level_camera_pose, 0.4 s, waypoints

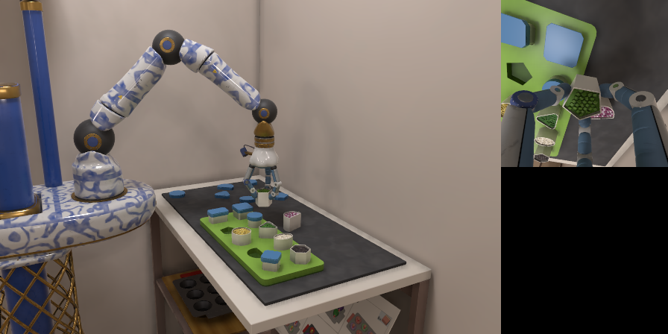R 43 430 1255, 0 100 1, 97 -1 25, 41, tips 0 -29 147, 24 15 146, -24 14 146. Base. Camera 542, 0 27 96, 100 0 0
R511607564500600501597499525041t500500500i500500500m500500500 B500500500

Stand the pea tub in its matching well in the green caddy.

R485607541499600500590501544026t500514495i486488494m514490494
